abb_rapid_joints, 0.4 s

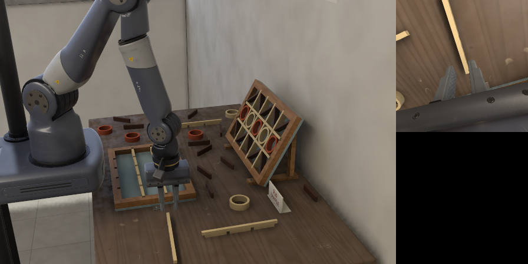R joints 31 47 116 1 17 62, 331 -163 61, 0 1 -100, -100 7 0, 23. Torso joints 587. Base. Camera 176 -1248 755, 20 89 -41, 97 -22 -2
MoveAbsJ [31.3,46.7,116.0,1.4,17.3,61.6], vmax, fine, tool0;
g_MoveTo 23.2;
Set_torso [587.3];
Set_base [0.0,0.0,0.0];

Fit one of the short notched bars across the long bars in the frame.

MoveAbsJ [32.4,47.8,115.0,0.3,17.1,61.4], vmax, fine, tool0;
Set_base [-0.1,-0.1,0.0];
